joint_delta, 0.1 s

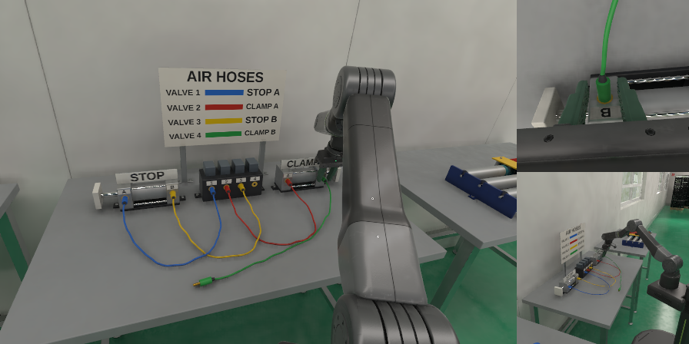R joints -5 66 44 7 57 -26, 807 22 907, 23 13 -97, -47 88 0, 32. Torso joints 498. Base. Camera -175 147 1423, 87 11 -47, 16 -98 7

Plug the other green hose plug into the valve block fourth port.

R501490501504511483500 B500500500
